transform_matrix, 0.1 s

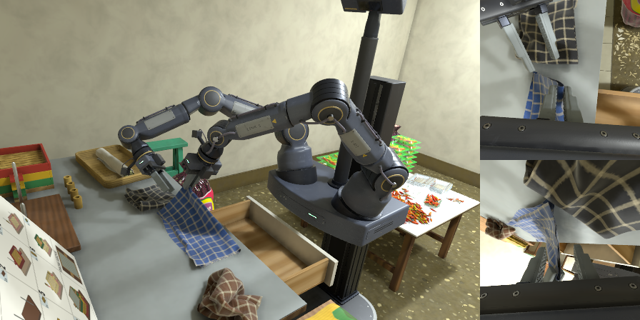R 571 -237 854, -26 77 -58, -67 -58 -46, 40. L 525 -178 882, 24 -42 -88, -97 -1 -26, 10. Base. Camera 997 675 1390, -57 -72 -39, -80 59 7
right matrix: 0.692 -0.673 -0.259 0.571 -0.273 -0.577 0.769 -0.237 -0.668 -0.462 -0.584 0.854; gripper: 0.040
left matrix: -0.100 -0.967 0.236 0.525 -0.908 -0.008 -0.418 -0.178 0.406 -0.256 -0.877 0.882; gripper: 0.010
base: 0.000 0.000 0.000

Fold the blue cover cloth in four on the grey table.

right matrix: 0.678 -0.679 -0.281 0.567 -0.263 -0.581 0.770 -0.214 -0.686 -0.448 -0.573 0.840
left gripper: 0.006
